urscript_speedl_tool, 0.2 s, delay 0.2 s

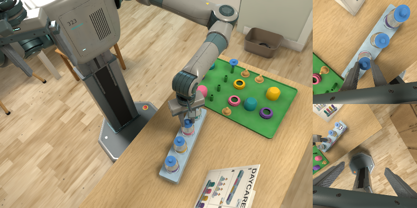R -379 453 474, 1 100 0, -99 1 -17, 128. L 8 862 484, 0 100 1, -95 0 -30, 34. Base. Camera 998, -12 82 56, 99 14 0

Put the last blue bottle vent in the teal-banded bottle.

speedl(in_tool([0.001, 0.002, 0.000, 0.00, 0.00, 0.00]), a=5) # right
rq_move(0) # right
speedl(in_tool([-0.115, -0.158, -0.037, 0.00, 0.00, 0.00]), a=5) # left
rq_move(187) # left
set_base([0.000, 0.000, 0.00])
